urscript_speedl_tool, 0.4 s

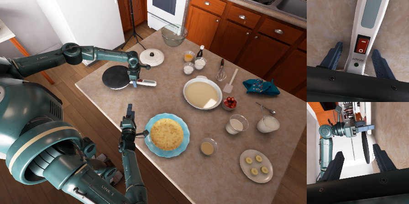R -121 710 392, 1 9 100, 9 99 -9, 60. L -117 792 655, 0 100 0, -17 0 -98, 60. Base. Camera 811, 0 85 53, 100 0 0

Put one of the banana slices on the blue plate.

speedl(in_tool([0.000, 0.000, 0.000, 0.00, 0.00, 0.00]), a=5) # right
rq_move(116) # right
speedl(in_tool([0.000, 0.000, -0.035, 0.00, 0.00, 0.00]), a=5) # left
rq_move(115) # left
set_base([0.000, 0.000, 0.000])
